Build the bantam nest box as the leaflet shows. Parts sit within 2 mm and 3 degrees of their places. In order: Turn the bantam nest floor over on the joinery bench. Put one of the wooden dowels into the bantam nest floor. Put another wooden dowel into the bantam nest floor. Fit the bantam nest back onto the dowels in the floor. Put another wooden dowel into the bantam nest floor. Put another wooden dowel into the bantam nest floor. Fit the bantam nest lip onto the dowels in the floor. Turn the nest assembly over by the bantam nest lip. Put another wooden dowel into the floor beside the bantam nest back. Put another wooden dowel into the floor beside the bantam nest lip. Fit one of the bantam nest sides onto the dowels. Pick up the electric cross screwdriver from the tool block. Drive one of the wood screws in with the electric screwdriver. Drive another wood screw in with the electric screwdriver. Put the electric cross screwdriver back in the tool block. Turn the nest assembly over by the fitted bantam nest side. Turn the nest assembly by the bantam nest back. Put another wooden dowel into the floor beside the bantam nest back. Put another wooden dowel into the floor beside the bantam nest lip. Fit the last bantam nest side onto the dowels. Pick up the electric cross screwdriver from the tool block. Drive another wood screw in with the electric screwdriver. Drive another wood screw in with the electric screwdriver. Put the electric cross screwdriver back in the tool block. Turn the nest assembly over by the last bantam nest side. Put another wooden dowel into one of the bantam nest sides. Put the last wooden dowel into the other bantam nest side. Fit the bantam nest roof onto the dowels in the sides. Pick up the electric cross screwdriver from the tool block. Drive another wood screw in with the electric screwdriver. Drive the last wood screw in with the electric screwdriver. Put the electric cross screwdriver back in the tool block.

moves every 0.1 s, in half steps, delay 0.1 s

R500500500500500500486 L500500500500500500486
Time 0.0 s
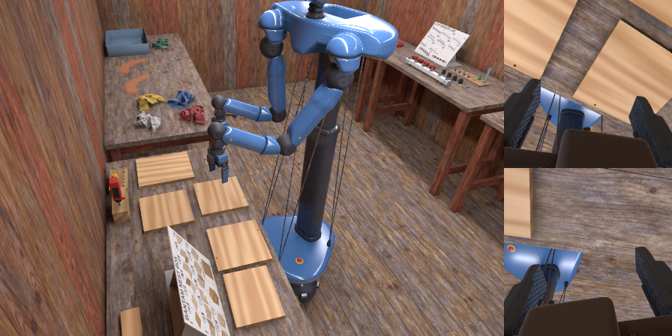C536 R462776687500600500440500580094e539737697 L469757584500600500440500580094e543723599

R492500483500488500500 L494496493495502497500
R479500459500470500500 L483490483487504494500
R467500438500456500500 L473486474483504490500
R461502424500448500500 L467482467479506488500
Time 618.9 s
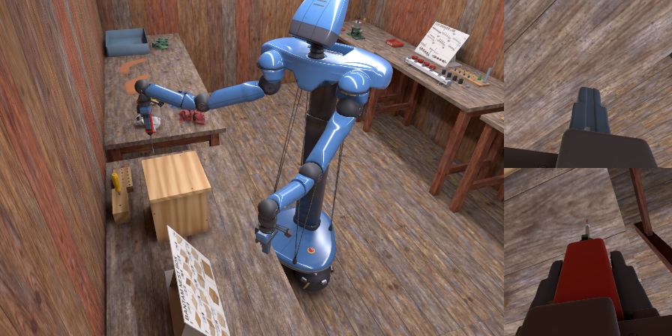C536 R371762709500600500493500600046e452723707 L521793510500600500556500583000e572741573

B466535458
B471529465
B477523472
B484516480
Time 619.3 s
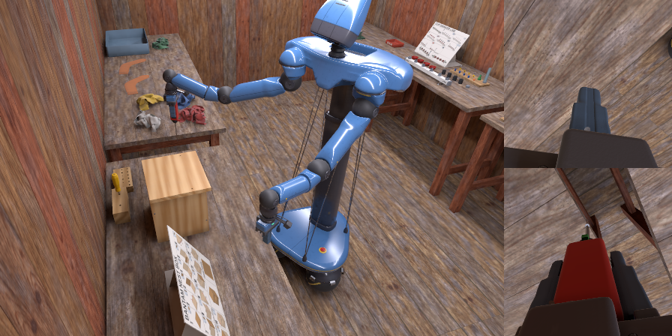C536 R397761738500600500505500600046e475723725 L523792522500600500566500576000e579741578

B492508490
hold
hold
hold
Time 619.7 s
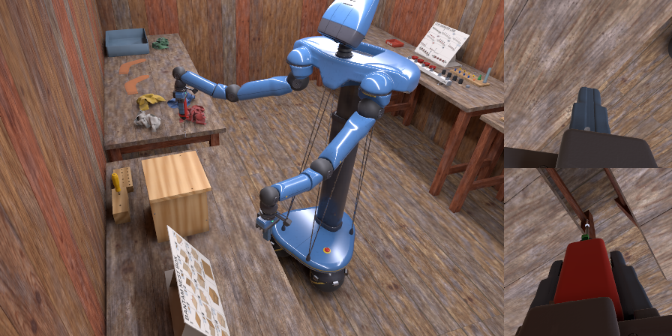C536 R403761743500600500507500600046e478723727 L522792524500600500568500574000e580741578

hold
hold
hold
hold
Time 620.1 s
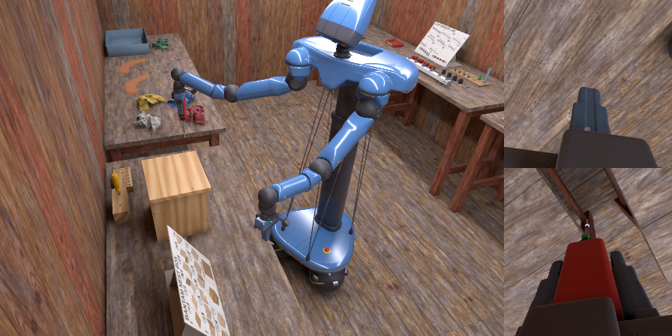C536 R402762743500600500507500600046e478723727 L522793524500600500568500574000e580741578

hold
hold
hold
R502492501 L502496501
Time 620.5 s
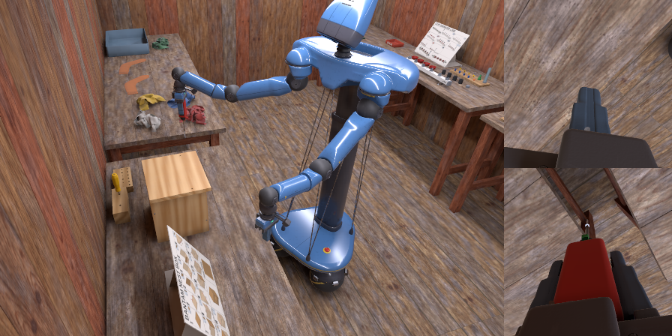C536 R402762743500600500507500600046e478723727 L522793524500600500568500574000e580741578

R503482499e500486500 L503486499e500488500
R503470499e500472500 L503472499e500472500
R502458501e500460500 L501460498e500460500
R502448501e499456502 L502452501e500458500
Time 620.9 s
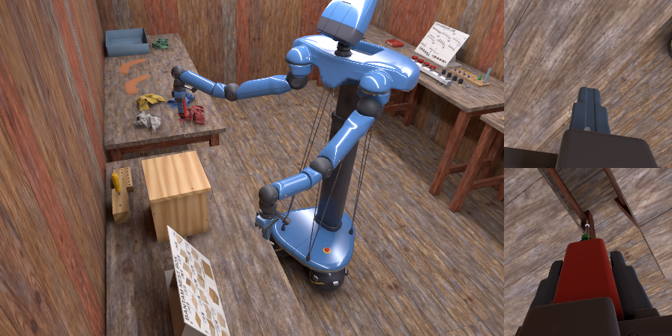C536 R402757743500600500507500600046e478718727 L522788524500600500568500574000e580736578

R502446501e497454501 L502448501e500458500
R501450498e498456499 L502452501e500458500
R501454498e500458500 L500458500e500458500
R500456500e500460500 L500460500e500460500
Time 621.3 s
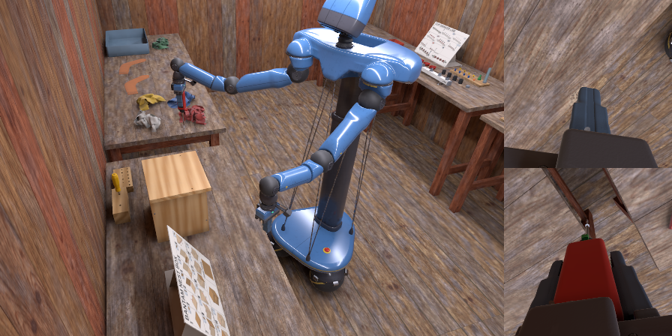C536 R402747743500600500507500600046e478708727 L522777524500600500568500574000e580726578

R502462501e500462500 L501464498e500462500
R502462501e500462500 L503464499e500462500
R503458499e500460500 L502460501e500460500
R503454499e500458500 L502458501e500460500
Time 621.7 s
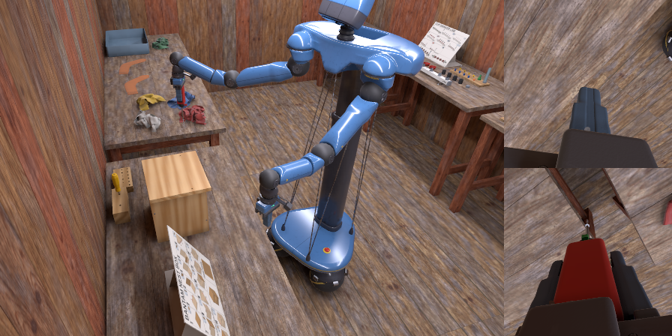C536 R402739743500600500507500600046e478702727 L522770524500600500568500574000e580720578

R503456499e500460500 L502458501e500460500
R502456501e500458500 L503460499e500460500
R500462500e500460500 L501464498e500460500
R500472500e501468498 L501476498e500464500
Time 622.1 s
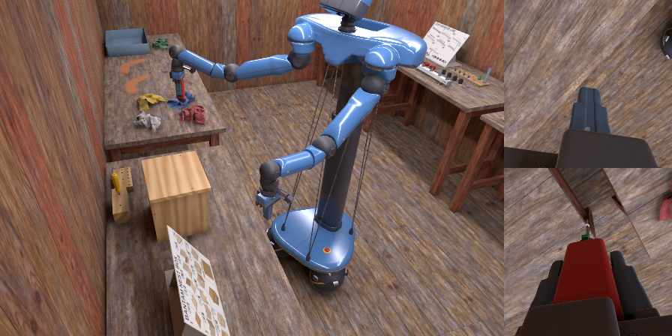C536 R402729743500600500507500600046e478690727 L522760524500600500568500574000e580709578

L500488500e500480500
hold
L502500501
hold
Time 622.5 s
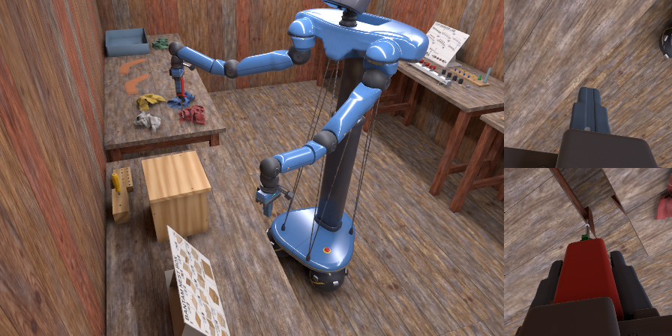C536 R402727743500600500507500600046e478689727 L522758524500600500568500574000e580706578

hold
R500490474500498500500
R497486448499494497500
R494486427500492496500
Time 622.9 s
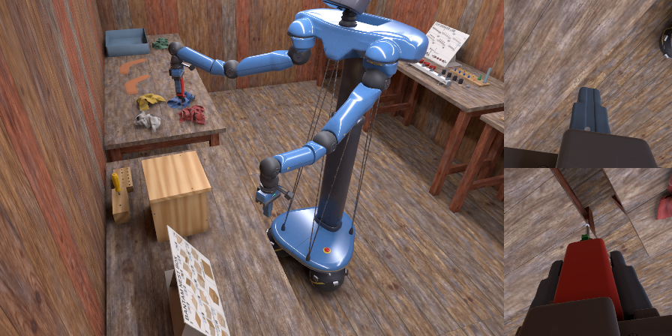C536 R402727739500600500506500600046e478688724 L522758524500600500568500574000e580706578

R493484410500492496500
R492480393499490497500
R494478383499488497500
R496476375499488497500
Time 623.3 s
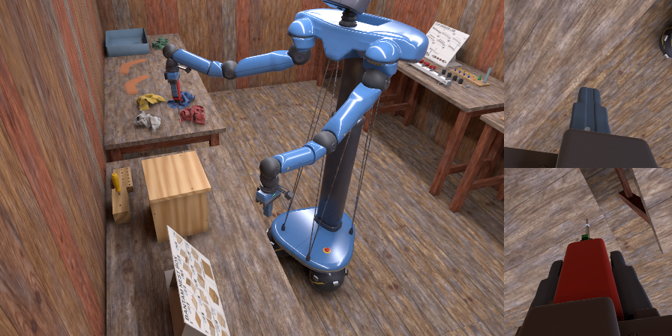C536 R400724718503600500499500600046e475685712 L522758524500600500568500574000e580706578

R500474372499488497500
R506472374498488499500
R509470373500488500500
R513470374500488500500
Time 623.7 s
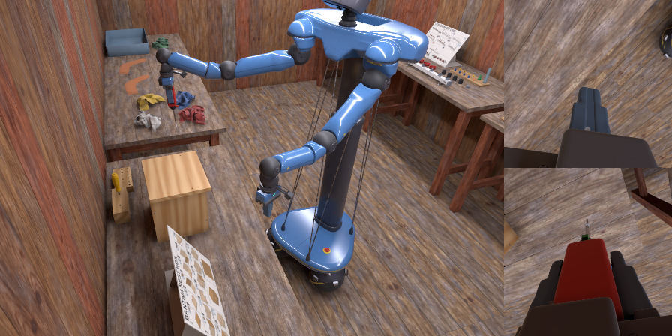C536 R400719690505600501489500599046e475678697 L522758524500600500568500574000e580706578

R520470375499488502500
R526470377499486502500
R530468377499486502500
R533468379498488503500
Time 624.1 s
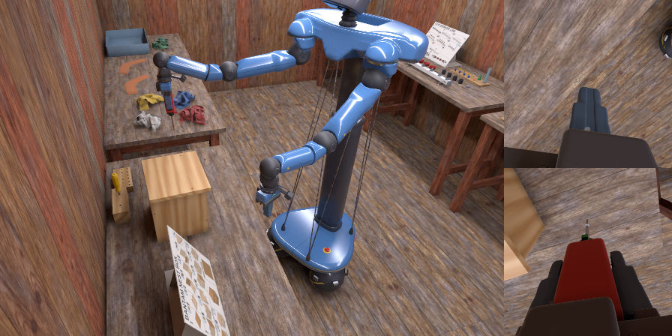C536 R405713662504600501479500598046e477673681 L522758524500600500568500574000e580706578

R538468384498488503500
R539474392500488504500
R538478406500490504500
R535486423499492502500
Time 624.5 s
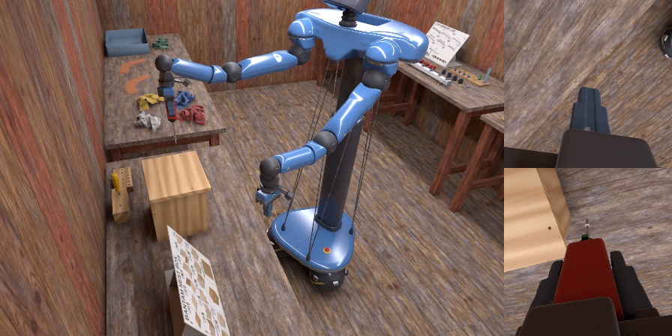C536 R413707637501600501470499596046e482670668 L522758524500600500568500574000e580706578

R528492440499494502500
R523498456499496502500
R517500468499496502500
R510500485
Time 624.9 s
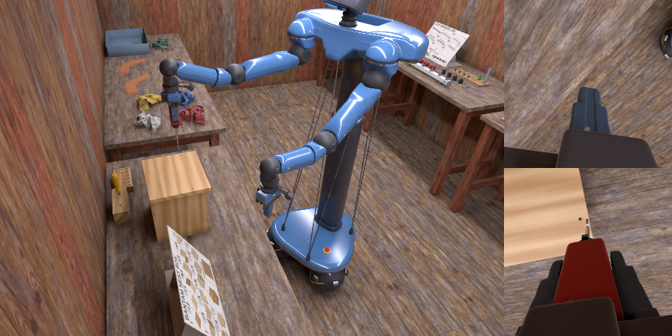C536 R418707624500600501467499594046e485670662 L522758524500600500568500574000e580706578

R503498495
hold
hold
hold
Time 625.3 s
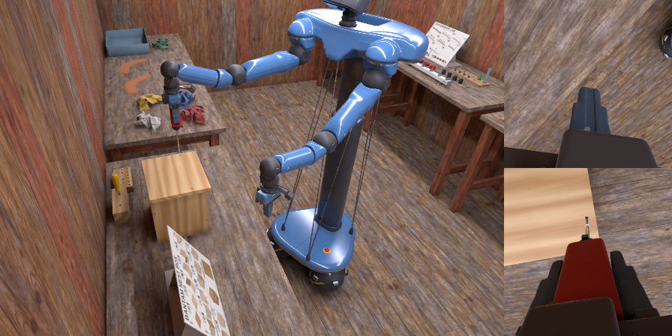C536 R419707622500600500466499594046e485669662 L522758524500600500568500574000e580706578

hold
R503494502
hold
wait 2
R502502501
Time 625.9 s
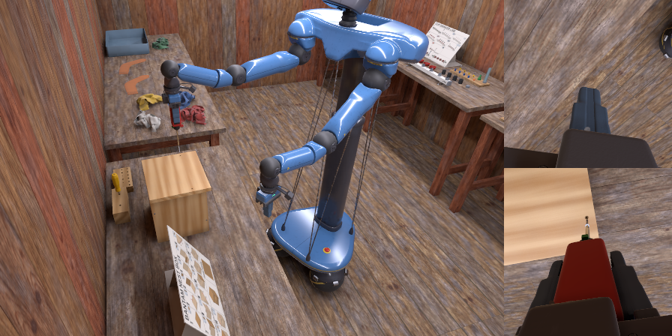C536 R419707622499600500466499594046e485670662 L522758524500600500568500574000e580706578

R500506500499500497500
R500510500
R500508500
R502508501
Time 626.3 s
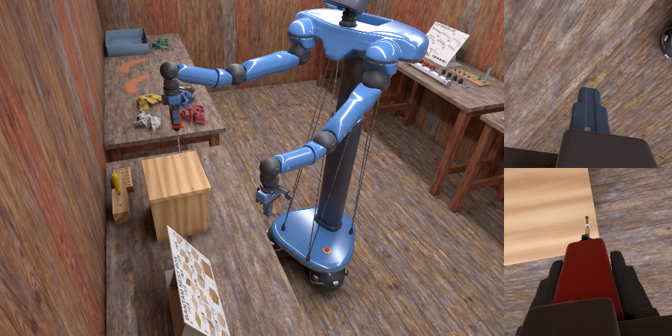C536 R419709622501600500466500594046e485669662 L522758524500600500568500574000e580706578

R502506501
R503506499
R503504499
R502504501
